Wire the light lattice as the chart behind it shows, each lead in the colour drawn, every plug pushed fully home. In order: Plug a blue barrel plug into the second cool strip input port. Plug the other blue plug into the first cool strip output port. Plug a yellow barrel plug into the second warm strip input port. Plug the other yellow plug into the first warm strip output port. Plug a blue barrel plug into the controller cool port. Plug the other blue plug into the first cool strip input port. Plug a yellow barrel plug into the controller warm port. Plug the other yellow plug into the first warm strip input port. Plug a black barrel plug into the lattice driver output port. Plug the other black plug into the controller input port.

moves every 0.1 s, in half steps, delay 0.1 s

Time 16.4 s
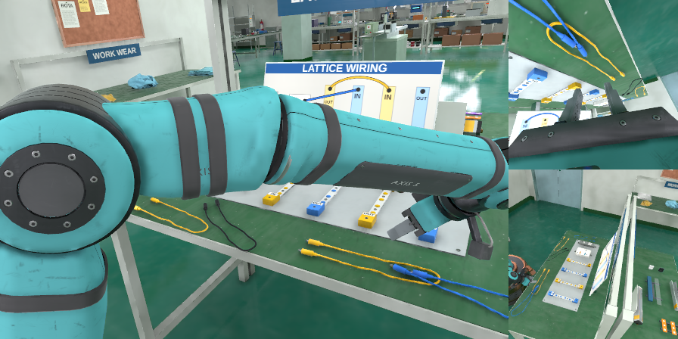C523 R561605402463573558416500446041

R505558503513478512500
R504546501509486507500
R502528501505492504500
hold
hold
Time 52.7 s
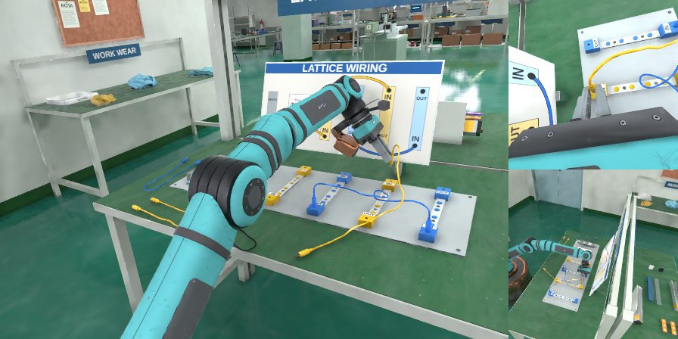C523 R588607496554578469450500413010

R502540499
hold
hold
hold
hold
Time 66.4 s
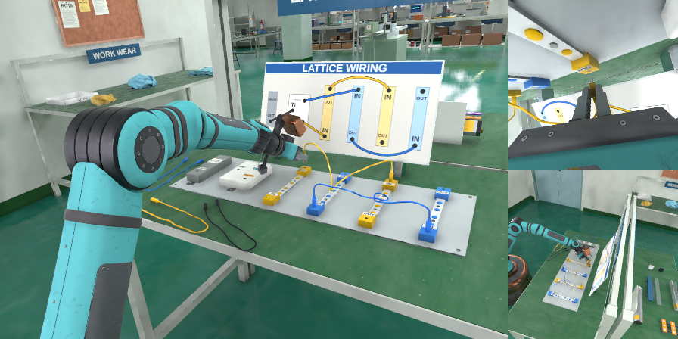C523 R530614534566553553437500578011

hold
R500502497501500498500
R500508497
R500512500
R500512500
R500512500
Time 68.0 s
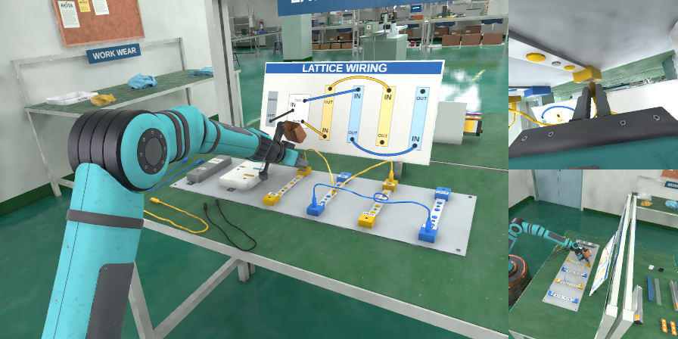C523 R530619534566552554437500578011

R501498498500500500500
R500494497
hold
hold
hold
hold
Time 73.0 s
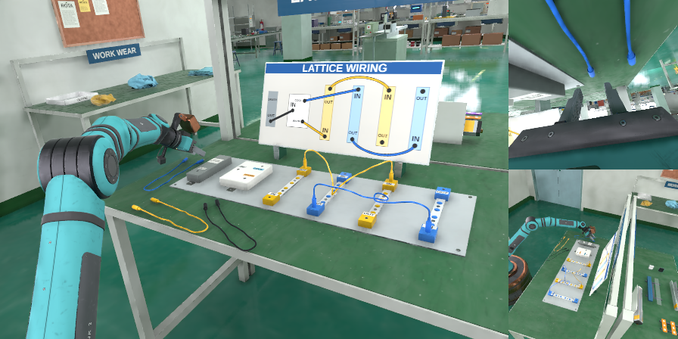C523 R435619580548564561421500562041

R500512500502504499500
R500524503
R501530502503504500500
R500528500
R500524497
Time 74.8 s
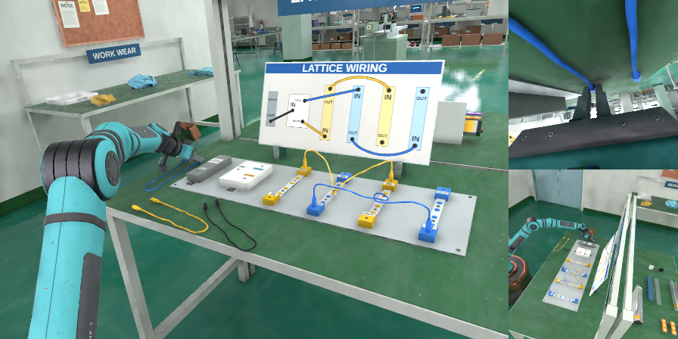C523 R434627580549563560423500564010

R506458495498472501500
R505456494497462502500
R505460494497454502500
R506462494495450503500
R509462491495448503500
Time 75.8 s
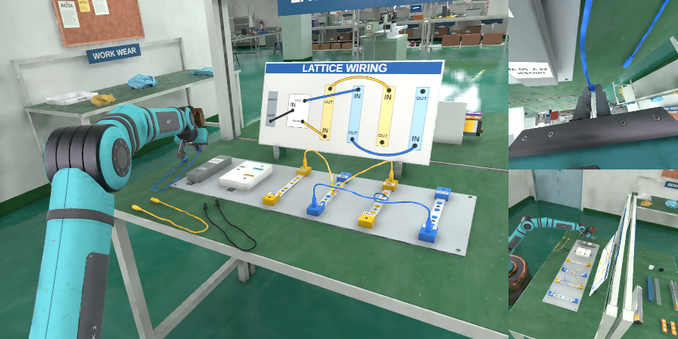C523 R438613577508568572401501511010

R520474476490448501500
R524476474490448500500
R526480472488448499500
R531484470486450498500
R532486468485450495500
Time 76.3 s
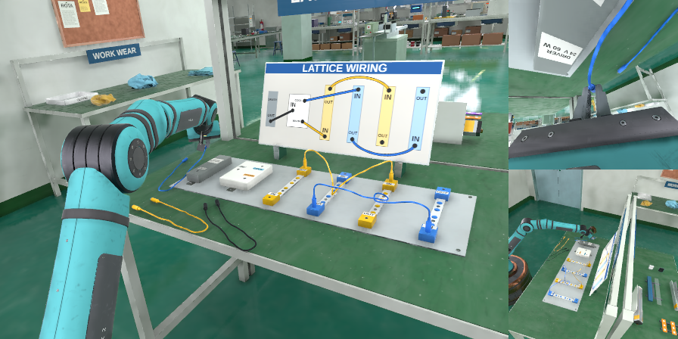C523 R442609573483574566403500475010

R535490467483452493500
R537494465482452491500
R541496464479454488500
R542498464478454486500
R545500462476456482500
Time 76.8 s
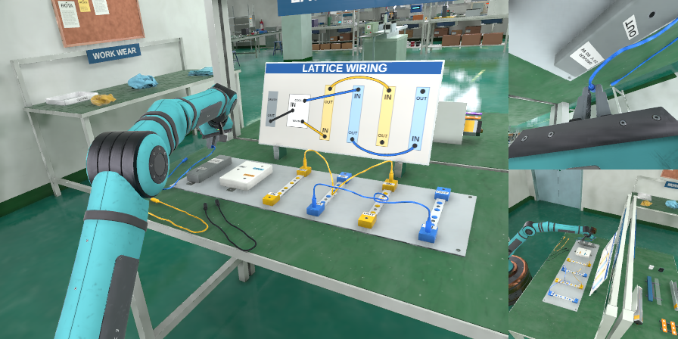C523 R449608566469582548417501444010

R548500461475460480500
R549502460475462477500
R551502460475464474500
R553502460474466470500
R555500460474470467500
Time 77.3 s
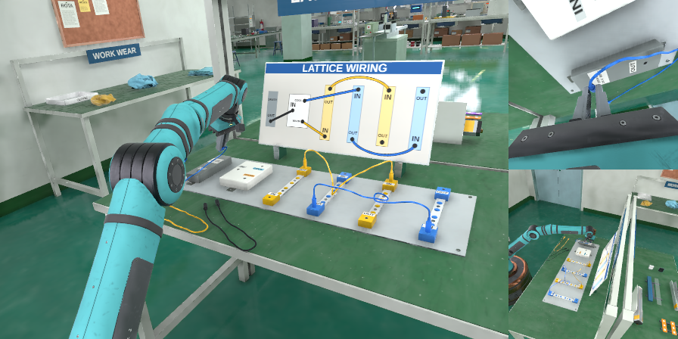C523 R460609558473594522438500422010

R556500461473474463500
R556500462475476462500
R557500462475478459500
R558498464475482456500
R558498464476484454500
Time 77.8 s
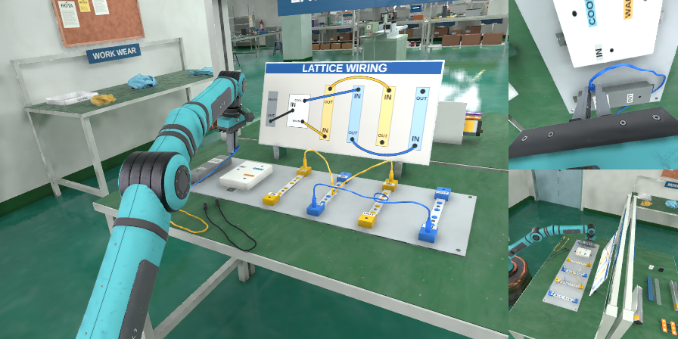C523 R470609551493600504452500412010

R556498465477486453500
R554498466478488453500
R555496467479488452500
R556496468480490452500
R554496470481490452500
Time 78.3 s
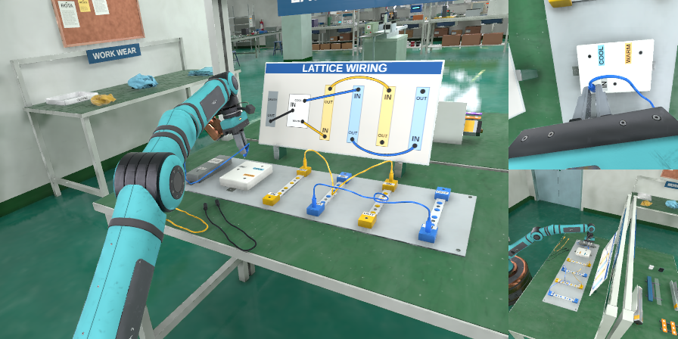C523 R482610545525596489460500408010

R552498469482492451500
R547498472484492455500
R542498475486494458500
R533504481490496469500
R526510484492496479500
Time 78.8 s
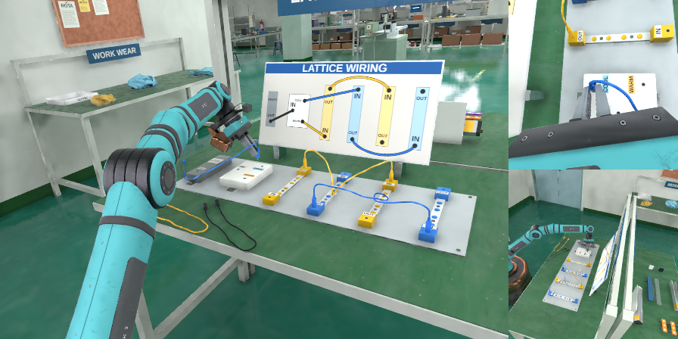C523 R491610539553582480466500406010

R517510489496498489500
hold
hold
hold
R499504498
R499510498499500498500
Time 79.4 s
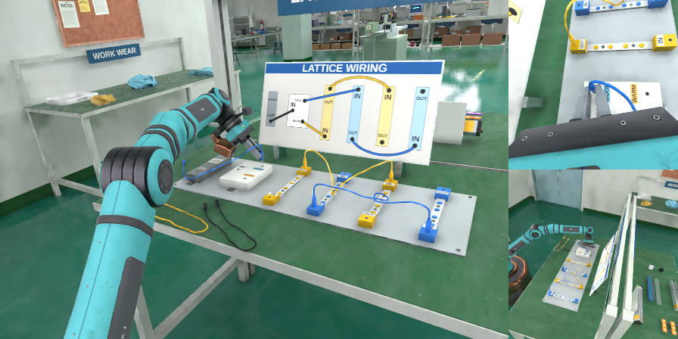C523 R494612538559578479467500406010

R499514498
R500514500
R499510498
R499510498
R501512497503500501500
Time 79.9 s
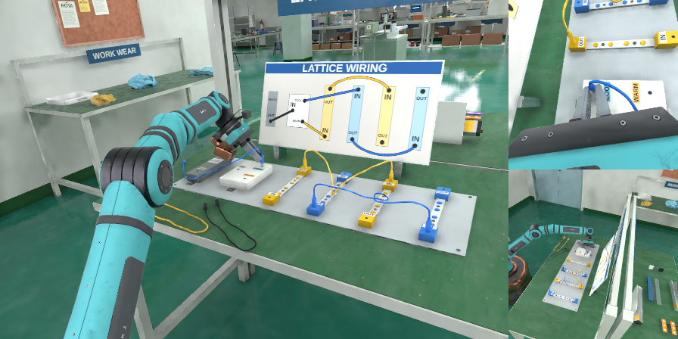C523 R494614538560577478467499406010

R501514497
R501518497
R501526497501500504500
R501532497500500506500
R503536497501500508500
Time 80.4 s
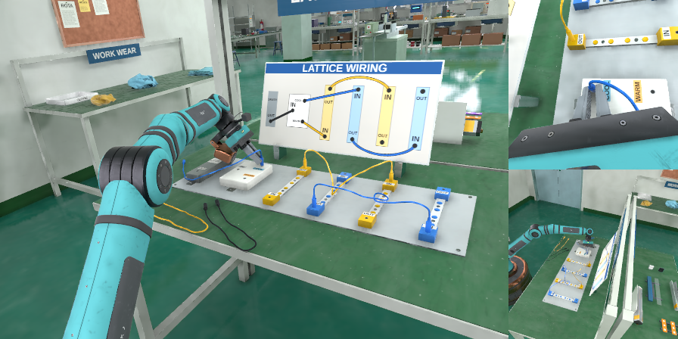C523 R494616538560577480467501406010

R503534497
R503526497
R501512497499500503500
R501498497498500501500
R501494497
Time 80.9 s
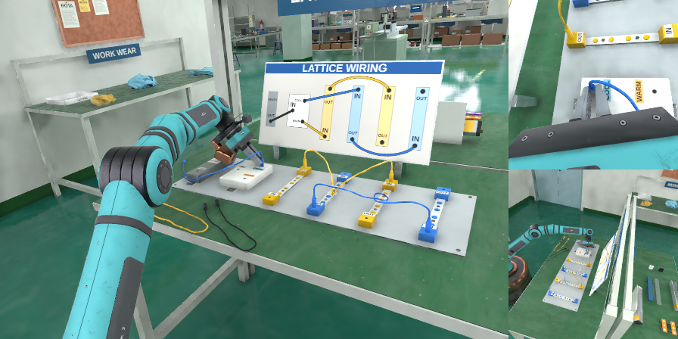C523 R494618538560577479467501406010

hold
R501494497500500500500
hold
hold
hold
R501494497500500500516
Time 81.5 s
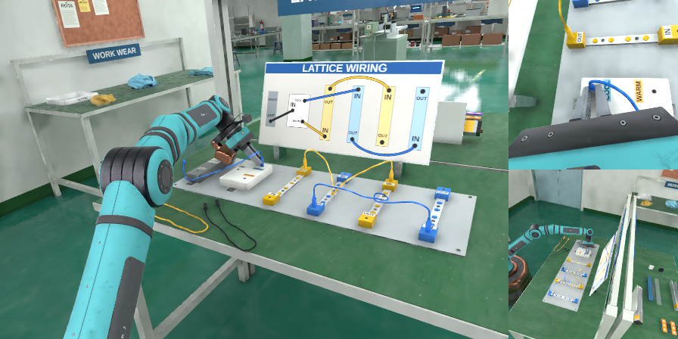C523 R494618538560577479467500406010

hold
hold
hold
R494490500
R479474505
R465462510505500507500
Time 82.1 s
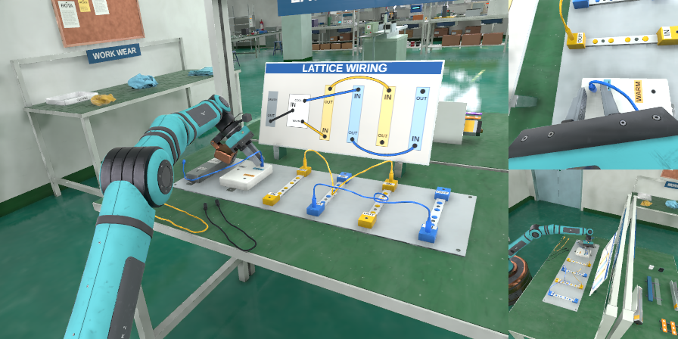C523 R494617538560577479467500406026

R458456513509502520500
R460456512512502534500
R467458510515504543500
R472462510516502545503
R474464510517504547500
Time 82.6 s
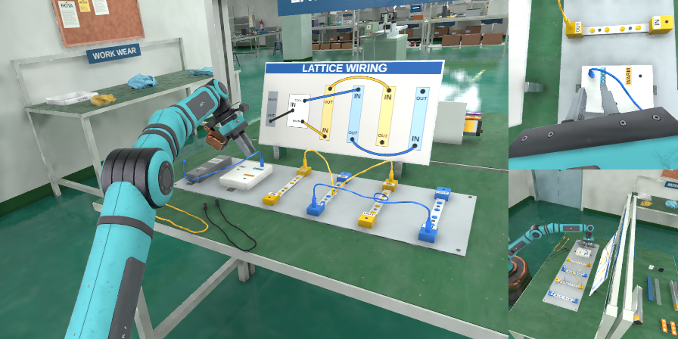C523 R486609541545588483465500406029

R471468513517504547500
R467474519518504547500
R458480525518504547500
R453484527519506544500
R451488528519506544503
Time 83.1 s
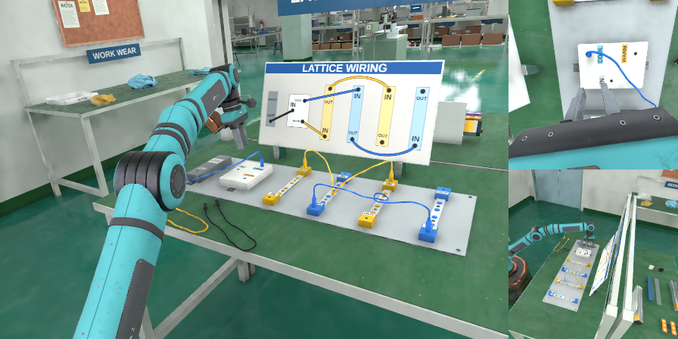C523 R479604545514599494463500407029

R449490529520506544500
R448490530519508546500
R446492532520510546500
R445492533519512544500
R441492535522512543500
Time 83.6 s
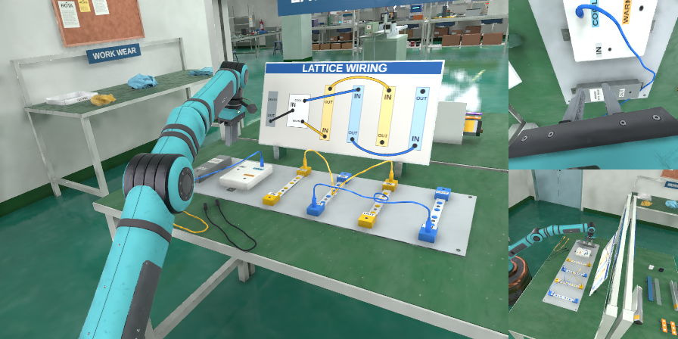C523 R468602552483598508458500409032

R440490537522514543503
R437492540522516540500
R440492540522520538500
R444494540520520532500
R452492533517518525500
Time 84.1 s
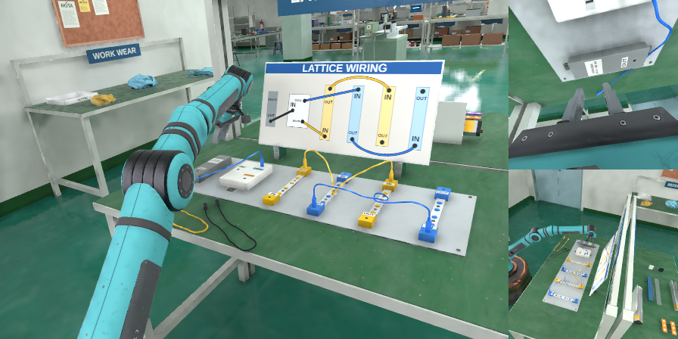C523 R456601560459588525448500414035

R464494525513514518500
R475498516509510513503
hold
R496496501502502503500
hold
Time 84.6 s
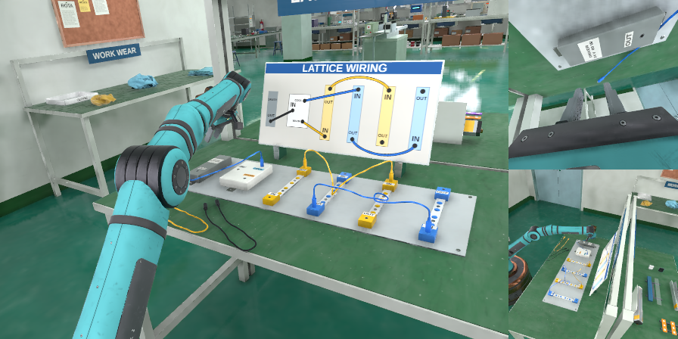C523 R450601565452581534442499419038

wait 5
R500498497
hold
hold
R488496504501508502500
R474496511502516503500
R452496523506526505500
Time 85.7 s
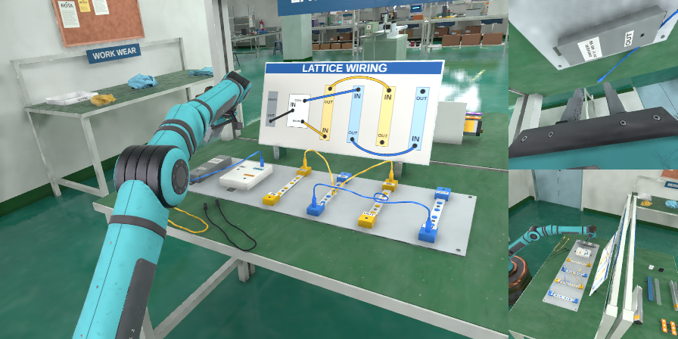C523 R450600565452580535441500419038

R438496530509536508500
R428496536510542510500
R423496538511544509500
R426504537511546508500
R428512538513546509500
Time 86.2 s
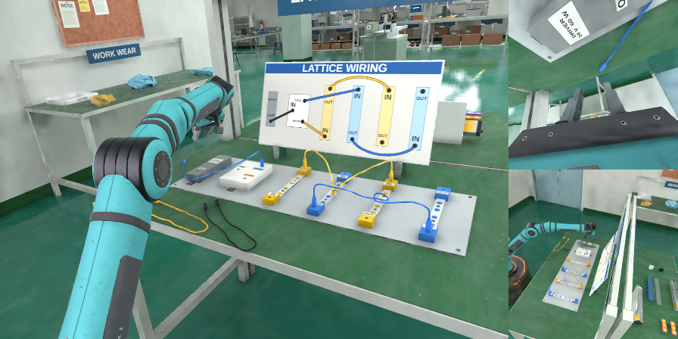C523 R438600571458576549424500435038

R434524535514546508500
R439536532515546507500
R448546528515546506500
R455554525513544504500
R464556520514540503500
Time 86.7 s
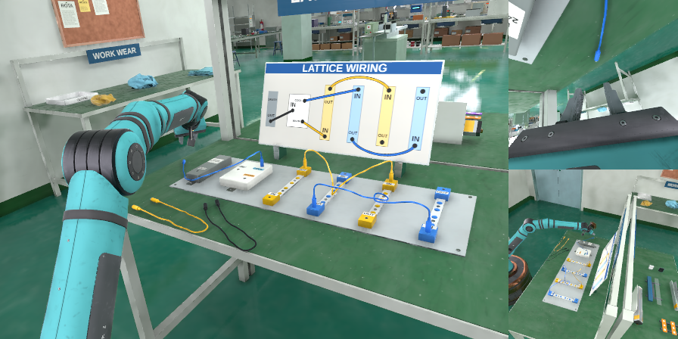C523 R424606579473569567407500463038

R472552516512536502500
R478546511510526501500
R484536507506518501500
R489524504
hold
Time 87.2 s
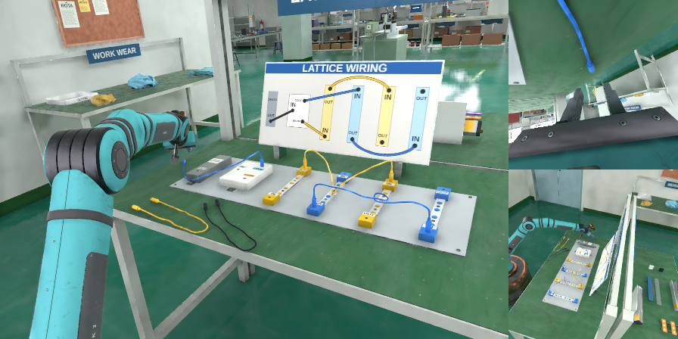C523 R418617583488563577401500485038

hold
hold
hold
R503504496500500498482
R503514496
R503524496
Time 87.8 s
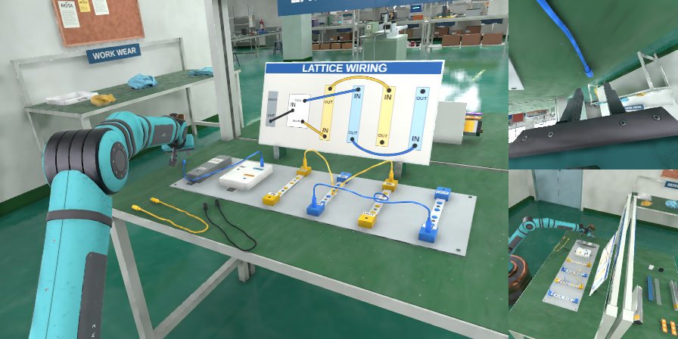C523 R417619583490563577401500487035

R502530498
R502528498
R502524498
R501516496
R500510498
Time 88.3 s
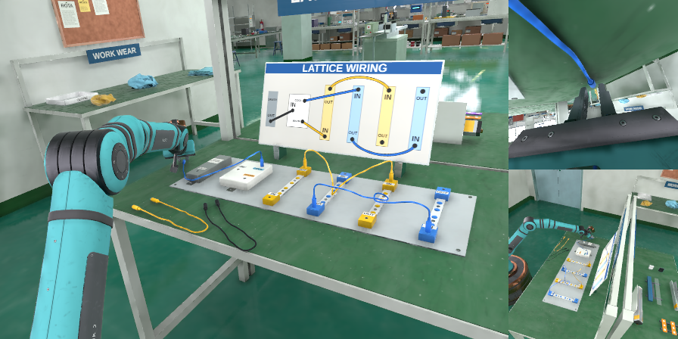C523 R417625583490563577401501487020

hold
hold
R502498498502500500480
hold
hold
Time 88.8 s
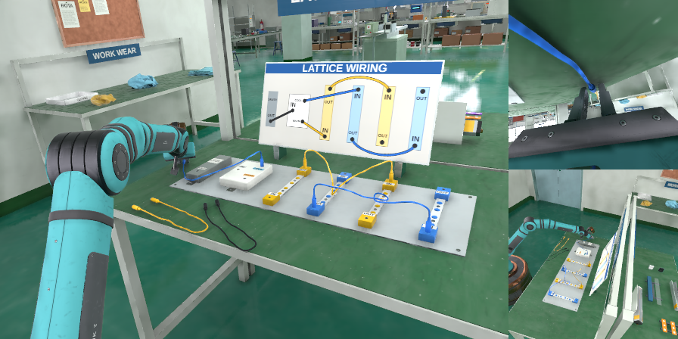C523 R417627583490563577401501487012

R500496498
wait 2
R505474495496498499500
R512450489492492499500
R521416483482482498500
R532394474474474496500
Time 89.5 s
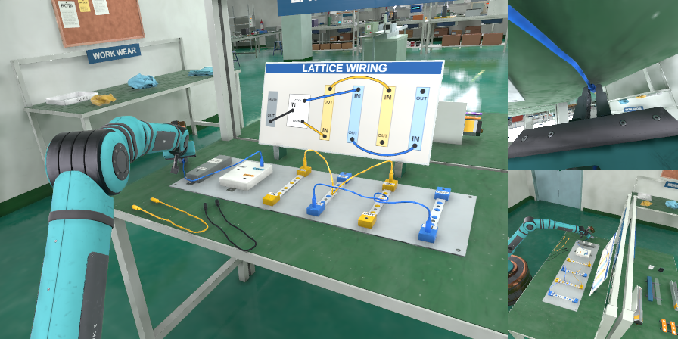C523 R418624583489564576401501486011

R546386467467468492500
R564392458465464491500
R584410447466462489500
R600432441466462487500
R614456434465464485500
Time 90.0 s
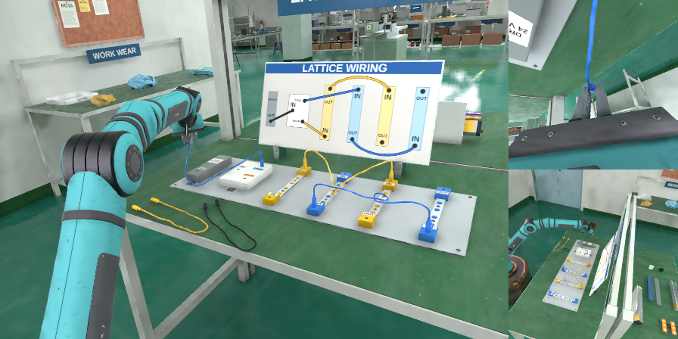C523 R428604576479579558406501465011

R622476431466464483500
R627492430467464481500
R630498429468464480500
R631502429469464478500
R631502429470464476500
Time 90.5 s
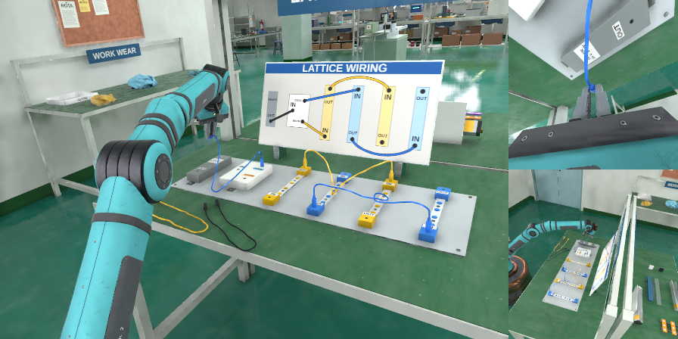C523 R452599563477592533418501442011

R633502432471464475500
R633502430473464473500
R633502432474464472500
R634502433476462471500
R637498433479462468500
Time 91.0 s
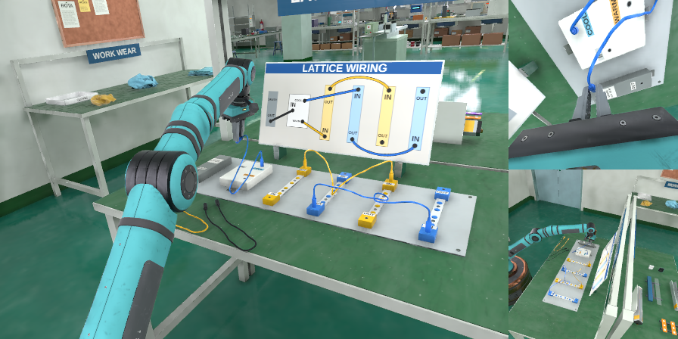C523 R478599550489599510436500423011

R635500433480464467500
R636498433482464466500
R636498435482464466500
R636498436483464464500
R637500438485464463500
